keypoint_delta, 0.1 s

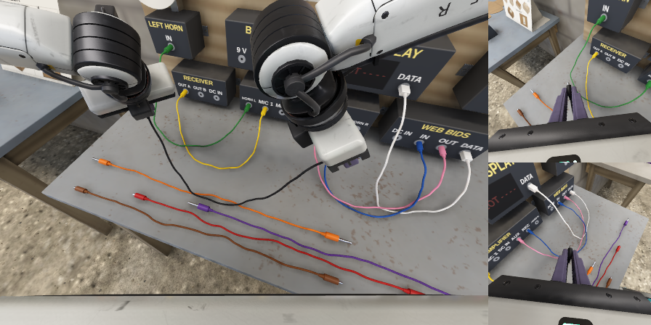R 189 289 227, 59 79 18, 18 9 -98, 11. L -231 307 374, -31 77 56, 87 1 49, 12. Base. Head 0 54. Camera 479, 0 81 59, 100 0 0

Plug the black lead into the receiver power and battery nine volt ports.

R473495526489500514491500538 L506500517511501501529501517 B500500500
